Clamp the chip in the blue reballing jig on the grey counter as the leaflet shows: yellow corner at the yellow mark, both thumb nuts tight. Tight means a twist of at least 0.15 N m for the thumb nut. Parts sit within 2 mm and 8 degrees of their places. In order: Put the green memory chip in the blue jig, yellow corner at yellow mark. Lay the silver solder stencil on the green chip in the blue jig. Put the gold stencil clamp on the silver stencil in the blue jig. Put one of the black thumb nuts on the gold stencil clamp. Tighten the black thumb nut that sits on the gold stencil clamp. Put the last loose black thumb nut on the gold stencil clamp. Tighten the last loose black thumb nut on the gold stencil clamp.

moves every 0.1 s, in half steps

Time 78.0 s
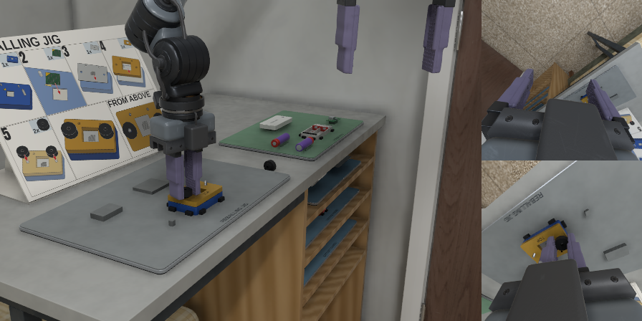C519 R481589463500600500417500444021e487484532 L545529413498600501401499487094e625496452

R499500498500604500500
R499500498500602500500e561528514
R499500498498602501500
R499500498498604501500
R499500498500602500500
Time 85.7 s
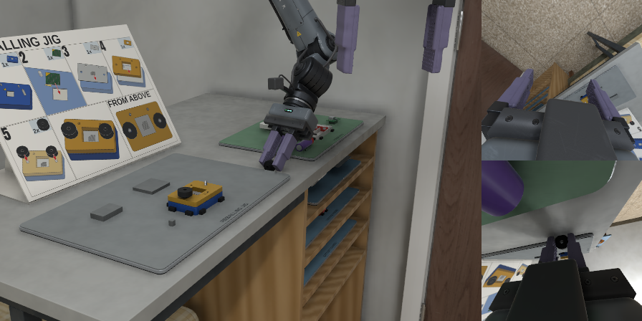C519 R519595515458572445579500439021e510483564 L545529413498600501401498487094e625496452

R500500500500500500495
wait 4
R499488498500502500500
R498472497497506495500
R490450488488516481500
R478436476479530466500e431458518
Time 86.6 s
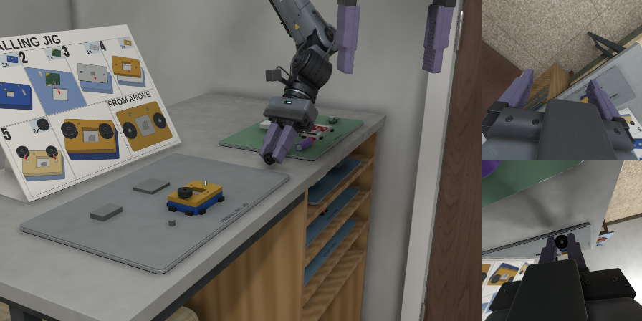C519 R518589514459573445575493434021e505479566 L546529413498600501401499487094e625496452

R466446462469544451500
R462464451463554438500
R462482448462560429500
R462494451464562428500
R462500451467562426500
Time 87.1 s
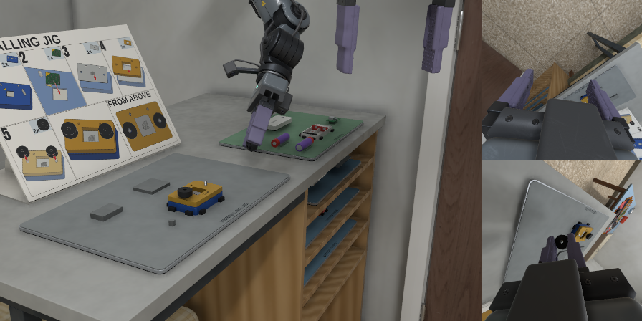C519 R508580502472574439514440421021e489469568 L545529413498600501401498487094e625496452

R463502450471560424500
R461504449473560425500
R460506452478562424500
R462508451481562422500
R459510450483560421500
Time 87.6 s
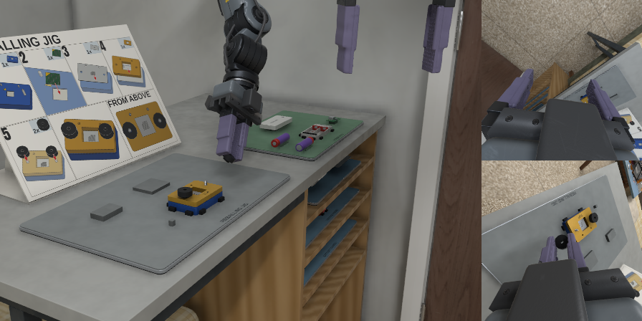C519 R497582488488573432429446455021e483466566 L545529413498600501401498487094e625496452

R460510452486558421500e488504481
R465510456488554425500e493508481
R473508465493542440500
R483504477496528460500
R491500489499514479500
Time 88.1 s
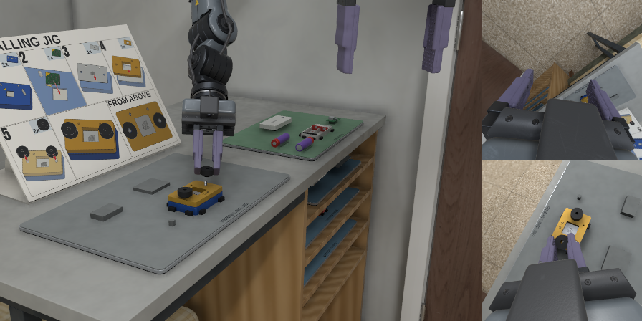C519 R489584477500569428400497497021e482468562 L545529413498600501401499487094e625496452

hold
R500500500500502500500
hold
hold
hold
hold
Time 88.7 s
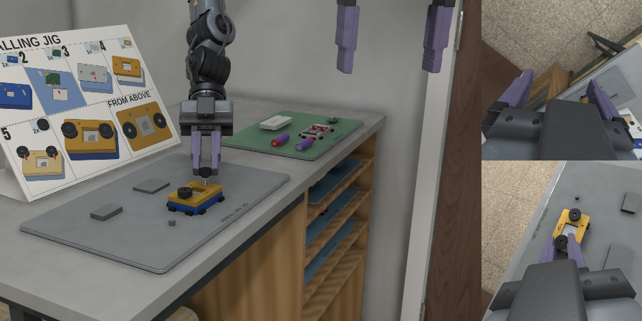C519 R488584477500569428400500499021e482468562 L545529413498600501401498487094e625496452

R500504500
R500508500500502500500
R502510499
R502510499
R499510498
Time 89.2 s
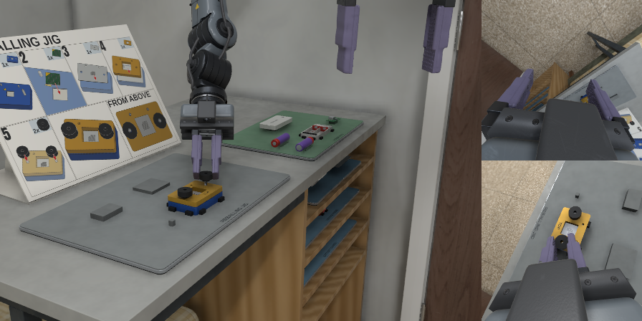C519 R489586477500569428400500500021e484470562 L545529413498600501401499487094e625496452

R500510500
hold
R500502500
hold
hold
R500502500501500502515
R500502500501500502512
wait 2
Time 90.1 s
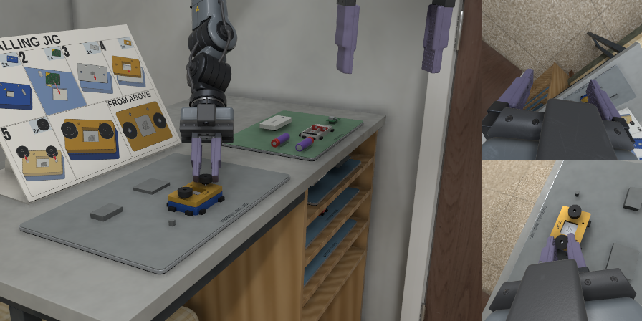C519 R488587477500569428400500500021e484471561 L545529413498600501401498487094e625496452

hold
hold
hold
hold
R500498500504486500500
R502498499512468500500
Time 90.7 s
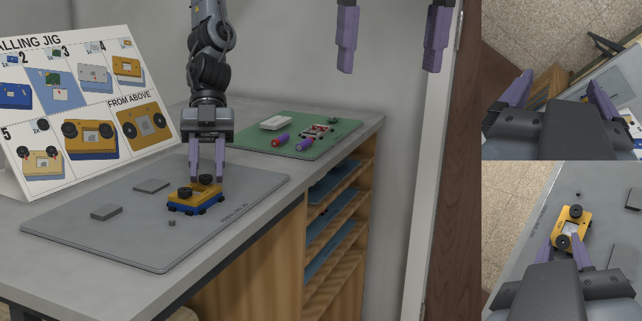C519 R489587477503571429400500496033e483470561 L546529413498600501401499487094e625496452

R498498497523438507500
R501498497534412512500
R497498499536400520500
R499500503535394525500
R502502503529392531500
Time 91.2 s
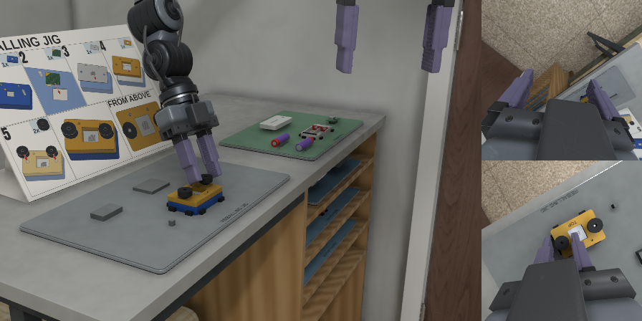C519 R489587477533589468433498426033e467464543 L545529413498600501401498487094e625496452

R500502500523392535500
R499502503514392541500
R498502501506392543500
R498502501499392539500e493496455
R499502498493394530500
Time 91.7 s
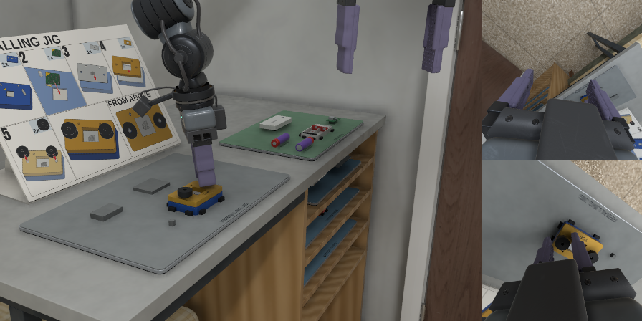C519 R489588477508600501530499404033e463464525 L546529413498600501401499487094e625496452

R499502498494394516500
R503502501496394505500
R501500497498394501500
R500498500500394500500
R500498500500394500500
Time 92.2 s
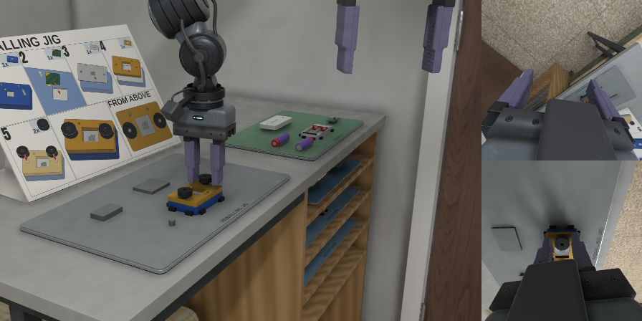C519 R488588477500600500597500476033e461461519 L545529413498600501401499487094e625496452

R500500500500394500500
R500500500500394500500e492482465
R500500500500394500500
R499500498500396500500
R500500500502404499500
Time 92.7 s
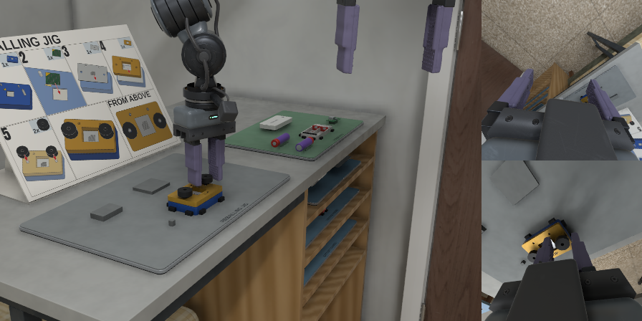C519 R488588477500600500572501569033e459456510 L545529413498600501401499487094e625496452

R500500500502430499500
R500500500500458500500
R501500502500480500500
hold
hold
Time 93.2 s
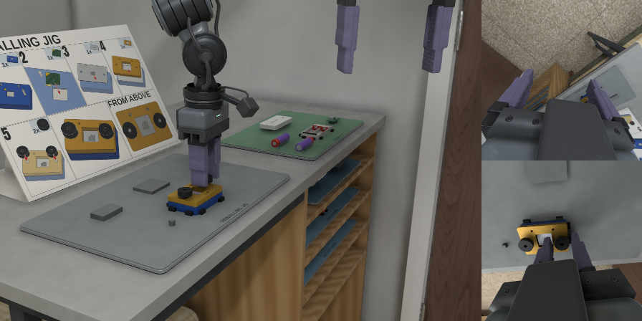C519 R488588477500600500541500591033e459454506 L545529413498600501401499487094e625496452

hold
R500500500500474500500
R500500500500450500500
R499500498500446500500
R499500498500452500500
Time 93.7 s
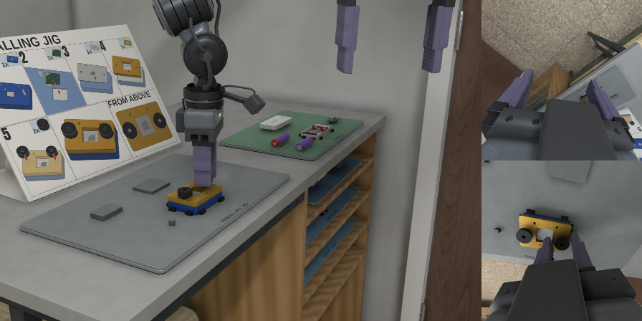C519 R488588477500600500509500600033e459453503 L545529413498600501401498487094e625496452

R500500500500472500500
R500500500500490500500
hold
R500500500500500500493
hold
R500500500500502500493
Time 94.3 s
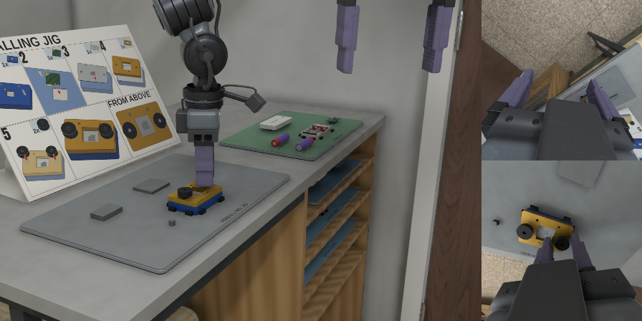C519 R488588477500600500500500600033e459453502 L545529413498600501401499487094e625496452

hold
R500500500500500500493
hold
R500500500500500500493
hold
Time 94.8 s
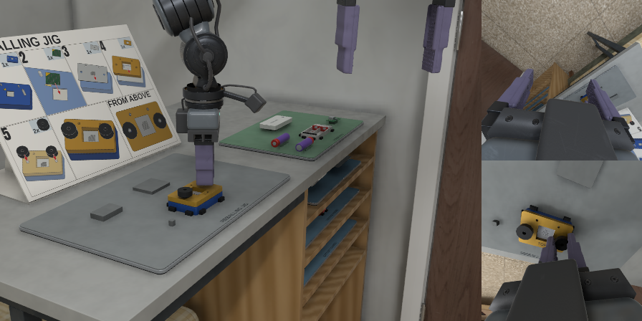C519 R488588477500600500500500600021e459453502 L545529413498600501401498487094e625496452

R500500500500500500493
hold
R500502500
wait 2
R500502500500518500500
R500502500500540500500
R500502500500566500500
R500502500500590500500
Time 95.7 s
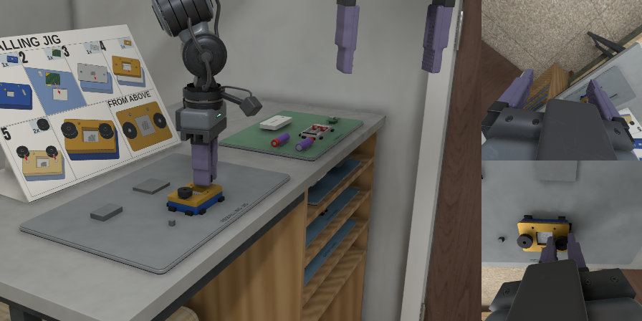C519 R488588477500600500537500593021e459454505 L545529413498600501401498487094e625496452

R500502500500600500500
R500502500500602500500
R500502500498604501500
R500502500498604501500
R499502498500602500500
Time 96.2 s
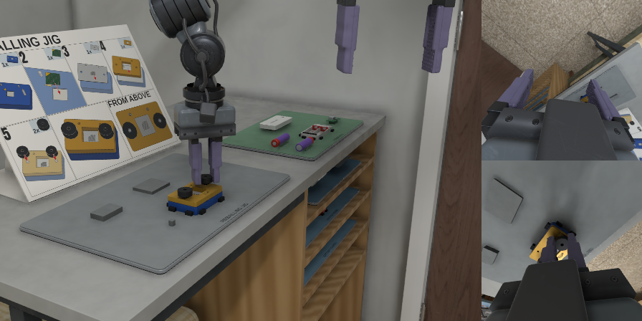C519 R488588477500600500598500521021e460458515 L545529413498600501401498487094e625496452

R499502498500602500500e507514522
R499502498498602501500
R499502498498602501500
R499502498500602500500
R499502498500602500500
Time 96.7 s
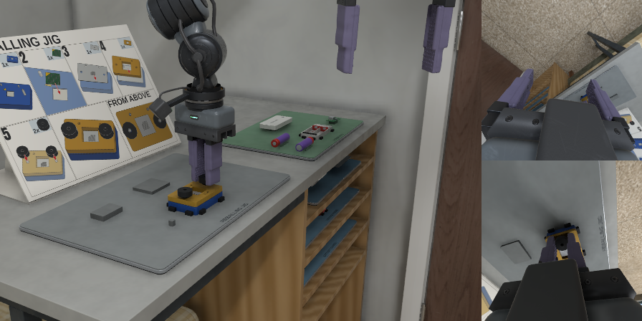C519 R489588477500600500572500431021e462462522 L545529413498600501401498487094e625496452

R499502498501602502500
R499502498501602502500
R499502498498602501500
R499502498500602500500e512512519
R497502499500602500500
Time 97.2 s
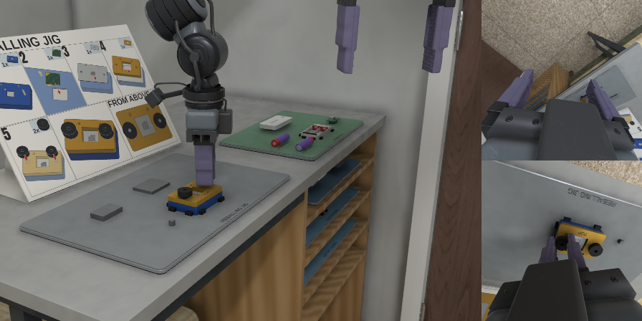C519 R489588477500600500483500401021e466466528 L545529413498600501401498487094e625496452

R497502499501602502500
R498502501501602502500
R498502501500602500500
R498502501500602500500
R500502500501602502500
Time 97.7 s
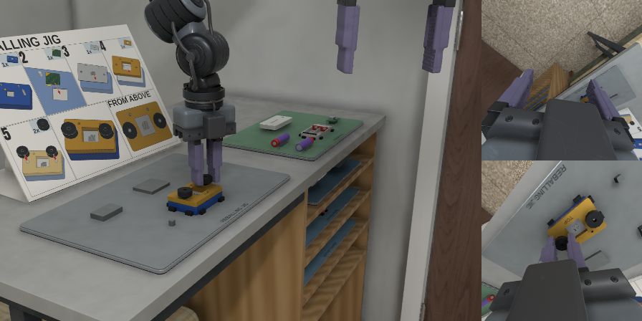C519 R488588477500600500409500459021e471471534 L545529413498600501401499487094e625496452

R500502500500602500500e521516518
R500502500500602500500
R500502500500602500500
R500502500500602500500
R500502500500600500500
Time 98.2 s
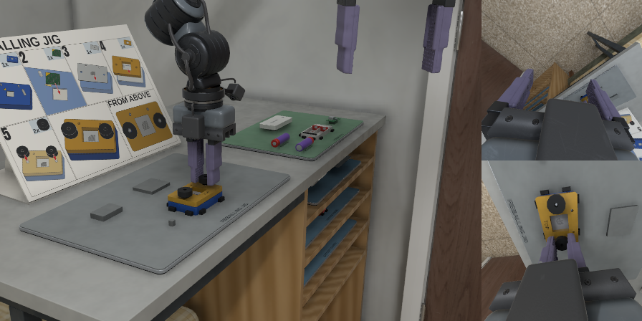C519 R488588477500600500415500553021e478476540 L545529413498600501401499487094e625496452

R500502500500600500500
R500502500500602500500e535522518
R500502500500602500500
R502502499500602500500
R502502499500602500500
